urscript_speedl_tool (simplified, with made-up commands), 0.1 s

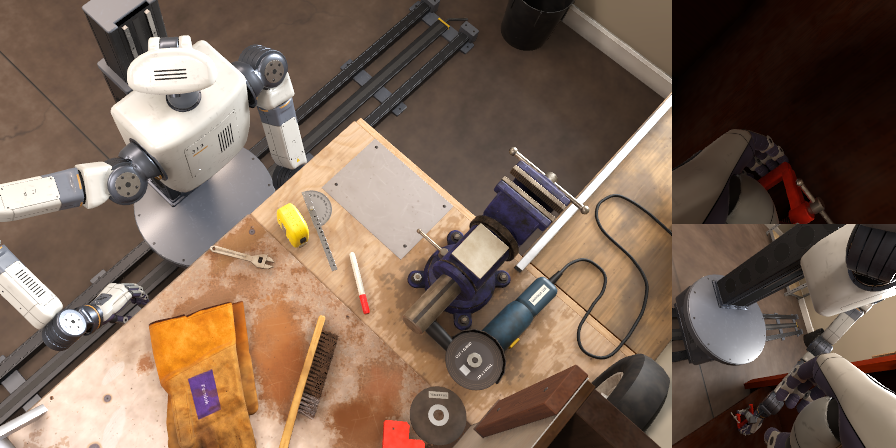R -405 1651 419, 40 91 -7, 24 -4 97, 30, tips 15 24 124, 21 69 125, 4 69 125, -12 69 122, -27 72 109. L -13 2160 511, -11 99 13, -71 -17 69, 66, tips 14 -5 124, 21 -86 125, 4 -87 125, -12 -88 122, -27 -83 109. Base. Camera 2329, 5 93 37, 100 -5 0

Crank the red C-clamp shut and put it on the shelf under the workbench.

right: speedl(in_tool([0.000, 0.000, 0.000, 0.00, 0.00, 0.00]), a=5)
right: rq_move(175)
right: set_thumb([0.000, 0.000, 0.000])
right: set_index([0.000, 0.000, 0.000])
right: set_middle([0.000, 0.000, 0.000])
right: set_ring([0.000, 0.000, 0.000])
right: set_little([0.000, 0.000, 0.000])
left: speedl(in_tool([0.000, 0.000, 0.000, 0.00, 0.00, 0.00]), a=5)
left: rq_move(64)
left: set_thumb([0.001, 0.022, -0.005])
left: set_index([0.000, -0.024, 0.000])
left: set_middle([0.000, -0.026, 0.000])
left: set_ring([0.000, -0.025, 0.000])
left: set_little([0.000, -0.021, 0.000])
set_base([0.000, 0.000, 0.00])
